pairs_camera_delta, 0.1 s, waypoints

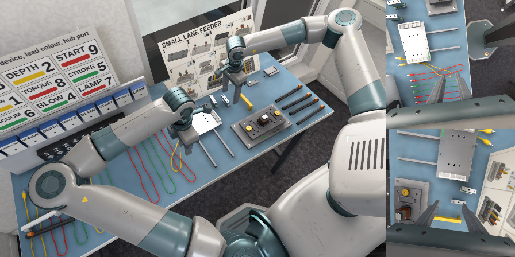R 171 -153 1046, 5 53 84, -50 -72 49, 72. L -28 69 824, 4 52 85, 50 73 -47, 32. Base. Camera 1775, -4 -52 -85

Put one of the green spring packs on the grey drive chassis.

R: position x=-15 y=-10 z=+33 rotation rx=+0.6 ry=+0.0 rz=+0.4 | L: position x=+1 y=+0 z=+0 grip=+1 | base forward=+1 left=+1 turn_left=+0.0
